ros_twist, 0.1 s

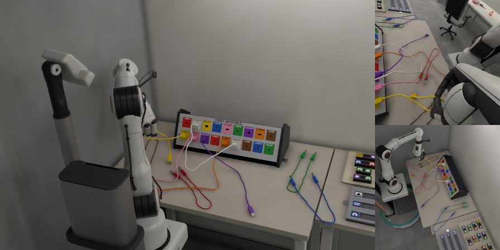R 468 163 180, 33 8 -94, -70 -65 -30, 0, tips 25 56 155, 27 74 157, 9 64 89, -14 61 80, -31 59 72. Base. Camera -1021 -693 1178, 79 36 -50, 38 -92 -7

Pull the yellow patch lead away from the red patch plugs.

twist: {linear: {x: -0.042, y: 0.115, z: -0.093}, angular: {x: 0.32, y: 0.09, z: 0.04}}
gripper: {position: 0.000}
thumb: {thumb_x: 0.000, thumb_y: 0.000, thumb_z: 0.000}
index: {index_x: 0.000, index_y: 0.000, index_z: 0.000}
middle: {middle_x: 0.000, middle_y: 0.000, middle_z: 0.000}
ring: {ring_x: 0.000, ring_y: 0.000, ring_z: 0.000}
little: {little_x: 0.000, little_y: 0.000, little_z: 0.000}
cmd_vel: {linear: {x: 0.000, y: 0.000}, angular: {z: 0.00}}
